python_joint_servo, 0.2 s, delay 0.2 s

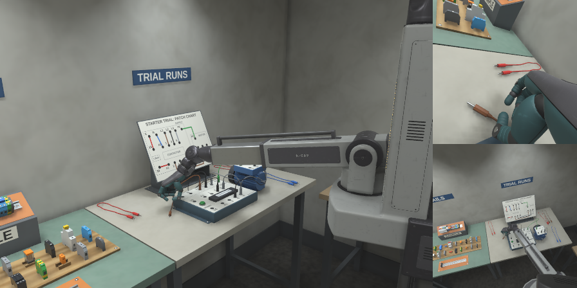R joints 4 81 203 32 -57 -40, 798 56 46, -8 16 -98, 88 47 0, 1, tips 18 33 104, 19 63 105, 6 37 87, -9 31 78, -19 33 70. Torso joints 704. Base. Camera 34 1213 667, 41 -88 -26, -91 -42 -1
arm.servo_j([0.063, 1.418, 0.203, 0.555, -0.988, -0.706])
arm.gripper.move(0.001)
arm.move_thumb(0.018, 0.033, 0.104)
arm.move_index(0.019, 0.063, 0.105)
arm.move_middle(0.006, 0.037, 0.087)
arm.move_ring(-0.009, 0.031, 0.078)
arm.move_little(-0.019, 0.033, 0.070)
torso.move(0.704)
base.move(0.000, 0.000, 0.000)

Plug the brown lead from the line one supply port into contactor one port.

arm.servo_j([0.060, 1.402, 0.204, 0.564, -0.977, -0.721])
arm.gripper.move(0.002)
arm.move_thumb(0.018, 0.034, 0.104)
arm.move_middle(0.007, 0.037, 0.087)
arm.move_little(-0.018, 0.033, 0.071)
